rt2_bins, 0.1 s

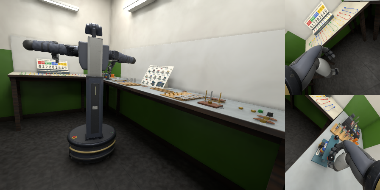R 573 -274 928, 1 0 -100, 95 31 1, 26, tips 15 26 124, 24 67 125, 6 66 124, -10 41 58, -22 39 53. L 452 393 1027, 0 0 -100, -99 -14 0, 42, tips 15 -18 125, 24 -75 125, 6 -76 125, -10 -40 66, -21 -39 59. Base. Camera -1510 121 1025, 89 -42 -19, -41 -91 8

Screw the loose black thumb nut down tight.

0 128 128 128 128 127 157 185 128 128 128 128 128 128 128 128 129 128 128 131 128 128 128 128 128 128 128 128 128 143 128 128 128 128 128 128 128 128 128 128 128 128 128 128 128 128 128 128
